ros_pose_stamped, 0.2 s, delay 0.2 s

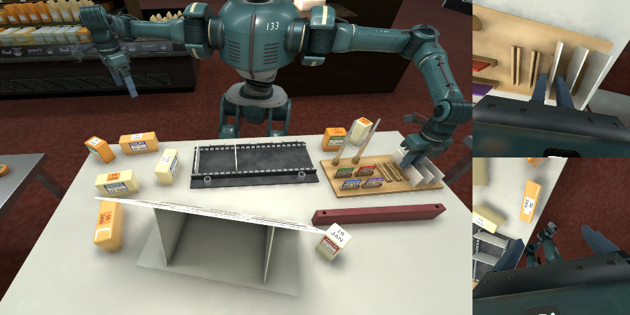R 300 -422 233, 0 1 -100, -56 -83 -1, 110. L 319 568 53, 0 1 -100, -29 96 1, 18. Base. Camera 894 108 595, -67 -15 -73, -20 98 -2
right_pose: {position: {x: 0.2996, y: -0.4217, z: 0.2329}, orientation: {x: -0.956, y: 0.292, z: 0.002, w: 0.005}}
right_gripper: {position: 0.1100}
left_pose: {position: {x: 0.3188, y: 0.5678, z: 0.0531}, orientation: {x: 0.145, y: -0.989, z: -0.004, w: 0.001}}
left_gripper: {position: 0.0182}
base: {forward: 0.0000, left: 0.0000, turn_left: 0.000}

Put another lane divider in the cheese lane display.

right_pose: {position: {x: 0.2996, y: -0.4217, z: 0.2328}, orientation: {x: -0.956, y: 0.292, z: 0.002, w: 0.005}}
left_pose: {position: {x: 0.3193, y: 0.5668, z: 0.0489}, orientation: {x: 0.145, y: -0.989, z: -0.004, w: 0.000}}
left_gripper: {position: 0.0002}
base: {forward: -0.0002, left: -0.0002, turn_left: 0.000}
